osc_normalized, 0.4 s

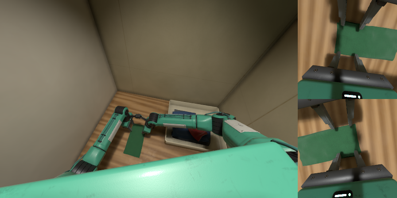R 487 -28 41, 13 32 -94, 92 -40 -1, 44. L 525 67 44, -9 -20 -98, -92 39 1, 44. Base. Head -9 52. Camera 130 -12 880, 61 -9 -79, -15 -99 0

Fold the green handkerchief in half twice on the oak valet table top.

[0.183, -0.040, -0.043, -0.028, 0.034, -0.012, 0.20, 0.164, -0.089, -0.052, -0.030, 0.027, -0.002, 0.19, 0.000, 0.000, 0.000, 0.000, 0.000]
